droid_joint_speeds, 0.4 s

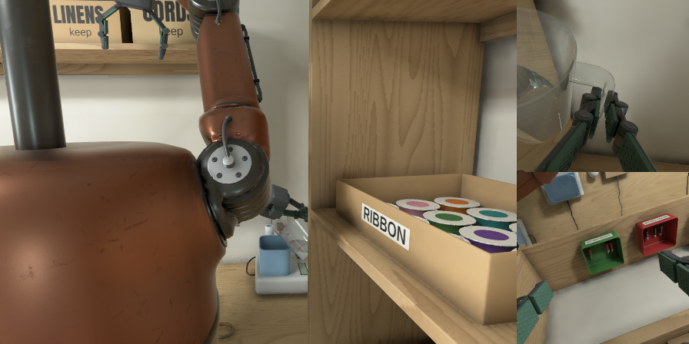R joints 143 33 -81 47 125 -107 54, 548 6 820, 29 17 -94, -3 98 17, 138. L joints 99 -11 -105 50 43 7 -57, 536 -523 312, 13 -91 -40, -49 -41 77, 8. Torso joints 560. Camera -434 -209 634, 98 -13 -17, -14 -99 -2

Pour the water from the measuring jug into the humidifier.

[0.00, 0.00, 0.00, 0.00, 0.00, 0.00, 0.00, 0.00, -0.20, -0.03, 0.22, -0.14, 0.02, 0.02, -0.01, 1.00, 0.000]
